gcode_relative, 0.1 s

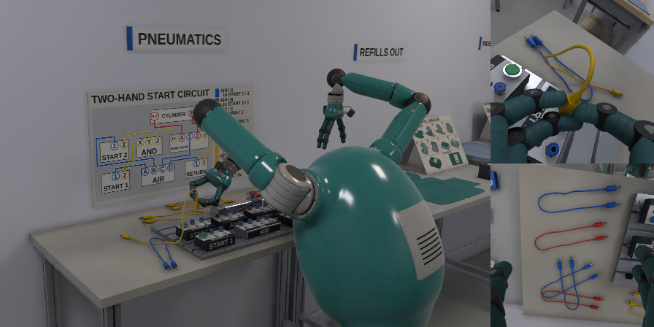R 320 -376 1109, 0 0 -100, 0 100 0, 126, tips 0 -75 146, 12 74 147, -12 74 147. L 457 193 973, 5 84 -54, 92 17 36, 0, tips 0 9 130, 12 -13 132, -12 3 129. Base. Camera -709 1297 1489, 64 -73 -24, -75 -66 2

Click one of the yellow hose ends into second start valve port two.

T2 G91 G1 X-0.7 Y-0.8 Z0.2
